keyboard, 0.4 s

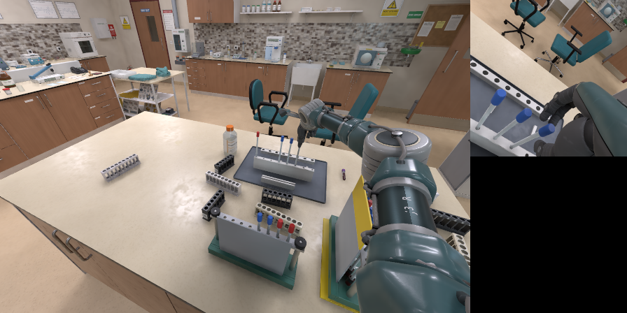R 291 442 725, 2 100 6, 38 -6 92, 25, tips 15 27 125, 24 67 126, 6 67 125, -10 40 66, -21 39 59. Base. Head -29 35. Camera 654, 0 58 81, 100 0 0

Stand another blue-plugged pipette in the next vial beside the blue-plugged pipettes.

> d1 r1 s1 x1
